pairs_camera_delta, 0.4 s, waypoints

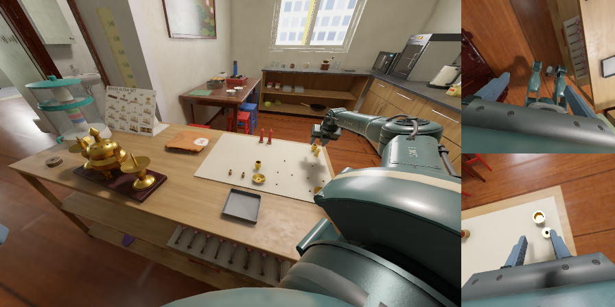R 450 -54 795, 14 45 88, 95 18 -24, 46. L -299 106 131, 0 81 59, 80 -36 49, 110. Base. Head -37 36. Camera 518, 0 -81 -59

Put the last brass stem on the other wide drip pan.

R: position x=+0 y=+0 z=+0 rotation rx=+0.0 ry=+0.0 rz=+0.0 | L: position x=-1 y=+0 z=+0 | base forward=-17 left=-20 turn_left=-0.1 | head pan=+0.1 tilt=+0.0
